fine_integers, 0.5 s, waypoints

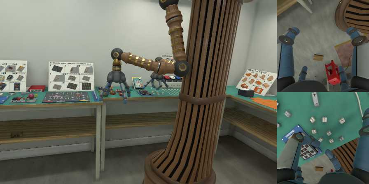R 497 -124 839, 3 1 -100, -99 16 -3, 30, tips 0 -25 163, 146 0 157, 0 25 163, -146 0 158. L 199 539 915, 0 0 -100, 0 -100 0, 195, tips 0 110 179, 110 0 179, 0 -110 179, -110 0 179. Base. Camera -855 1211 1276, 75 -62 -25, -62 -78 7
49697,-12370,83913,-20145,23721,-238,3011,0,-2491,16264,14644,3,15711,-24,2481,16338,-14605,2,15751,19900,53877,91464,31410,0,-32,19540,0,10977,17882,10981,0,17880,0,-10984,17878,-10984,2,17878,0,0,0

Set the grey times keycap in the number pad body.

44465,-16786,81800,-21148,23251,-97,2991,0,-2495,16267,14646,3,15696,-28,2484,16337,-14543,2,15763,19900,53847,91470,31417,-3,-24,19540,0,10979,17881,10985,0,17878,0,-10986,17877,-10984,1,17878,-10,-7,-3
